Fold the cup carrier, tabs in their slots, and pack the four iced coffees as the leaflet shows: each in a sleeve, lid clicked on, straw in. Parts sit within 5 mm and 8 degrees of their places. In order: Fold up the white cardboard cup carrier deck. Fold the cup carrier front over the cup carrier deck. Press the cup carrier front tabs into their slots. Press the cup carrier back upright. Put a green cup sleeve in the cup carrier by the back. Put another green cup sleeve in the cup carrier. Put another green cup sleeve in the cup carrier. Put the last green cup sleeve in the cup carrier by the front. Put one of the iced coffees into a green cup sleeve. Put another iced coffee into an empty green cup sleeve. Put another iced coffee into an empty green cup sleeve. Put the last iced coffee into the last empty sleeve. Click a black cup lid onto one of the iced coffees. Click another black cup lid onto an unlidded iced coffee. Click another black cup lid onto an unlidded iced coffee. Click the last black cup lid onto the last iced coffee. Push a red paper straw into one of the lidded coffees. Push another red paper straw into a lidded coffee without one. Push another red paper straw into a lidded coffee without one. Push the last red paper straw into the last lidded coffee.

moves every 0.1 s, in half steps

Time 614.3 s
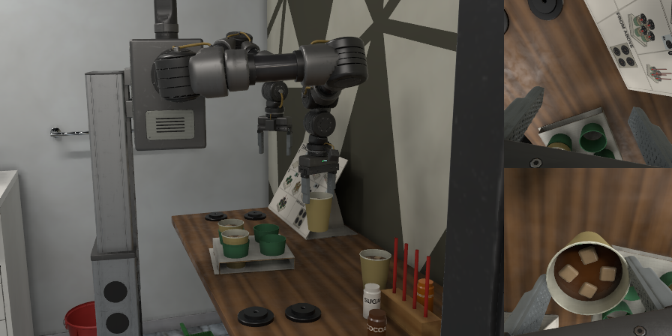C511 R546597636500600500417500445079e553501582 L520581735500600500589500455093e489488781

hold
hold
B499500501
B491500508
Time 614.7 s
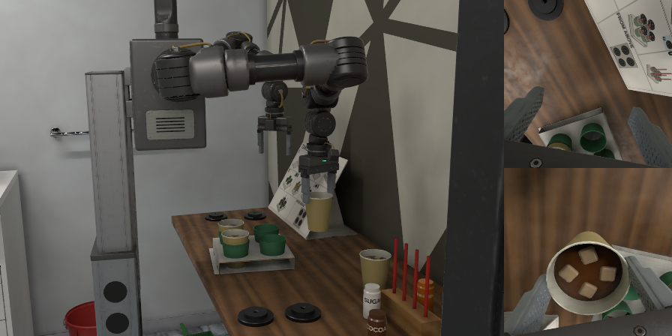C511 R545597636500600500417500445079e553501582 L520581735500600500589500455093e489488781

B476500520
R493494500 B462499534
L482494502 B452498545
R481490503 B449498547
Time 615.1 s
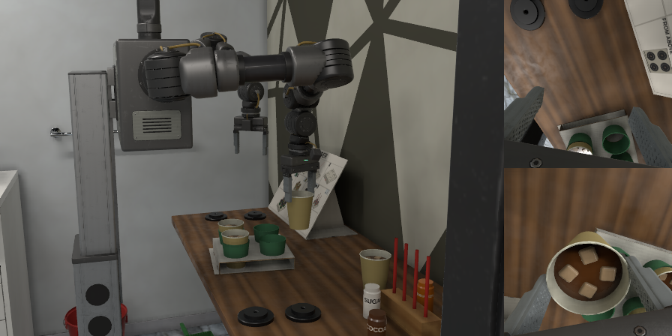C511 R529597644499600500423500437079e543501590 L493581741499600500593501464093e462488783

B452498542
B463499533
R514506496 B478499519
R519508497 B493499508
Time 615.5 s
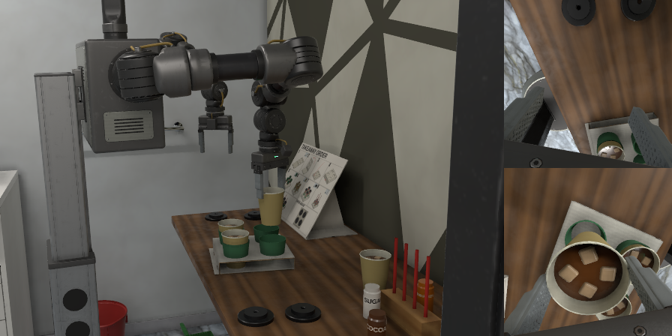C511 R512596650501600500428501430079e531501598 L468580742501600500596499472093e431488782

L517506501 B501499506
R506500501 B501499508
hold
hold
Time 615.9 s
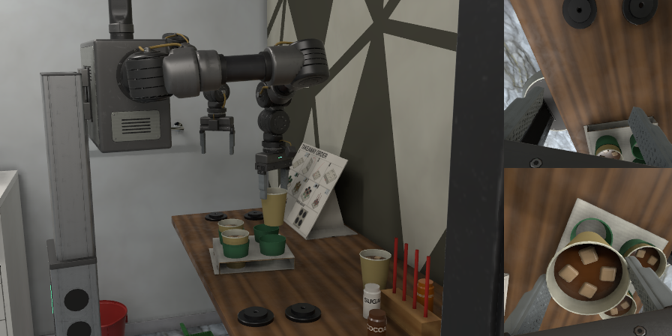C511 R514597652500600500429500429079e532501601 L469581744500600500597500474093e429488783

L495496496
hold
hold
hold
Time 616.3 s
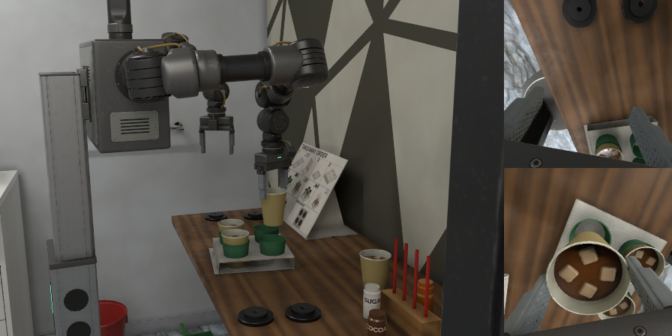C511 R515597651500600500429500429079e532501600 L469581743499600500597500474093e429488783

hold
hold
hold
hold
